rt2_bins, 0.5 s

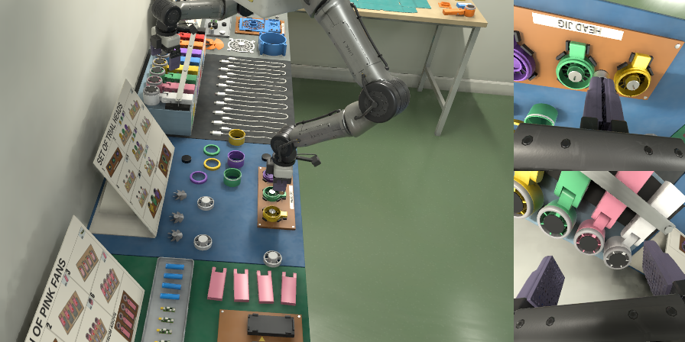R 150 -261 247, 0 -7 -100, -7 99 -7, 94. L 103 323 80, 0 0 -100, 63 78 0, 2. Base. Camera 1015 1210 1182, -52 -57 -64, -78 62 9

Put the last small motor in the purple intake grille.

0 128 128 128 128 128 128 0 90 53 123 128 128 128 255 128 128 128
